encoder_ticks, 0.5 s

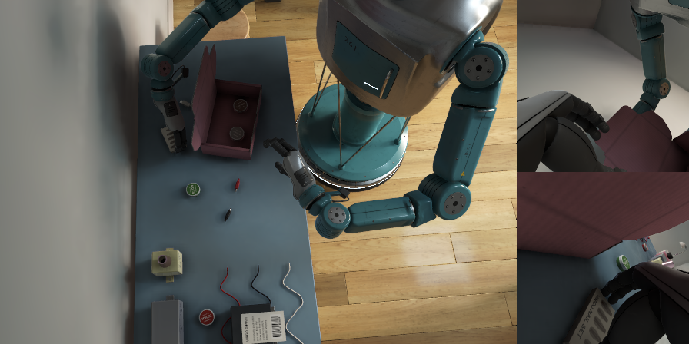R joints 46 38 -28 73 76 -63 -73, 606 -300 18, 24 -5 -97, 34 94 3, 79, tips 15 1 124, 21 96 126, 4 96 125. L joints 55 30 -45 87 132 -62 -86, 501 14 213, -2 -79 -61, 18 60 -78, 52, tips 15 -13 125, 21 -80 126, 4 -80 125. Torso joints 183. Base. Camera 822 281 1221, -24 -25 -94, -70 71 -1
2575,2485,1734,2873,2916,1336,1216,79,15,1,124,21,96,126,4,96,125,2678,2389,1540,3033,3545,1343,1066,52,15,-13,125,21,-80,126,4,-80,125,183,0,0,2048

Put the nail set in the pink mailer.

2597,2497,1735,2905,2916,1304,1250,63,15,12,125,21,86,127,5,92,125,2678,2390,1540,3034,3545,1343,1066,52,15,-13,125,21,-80,126,4,-80,125,183,0,0,2048
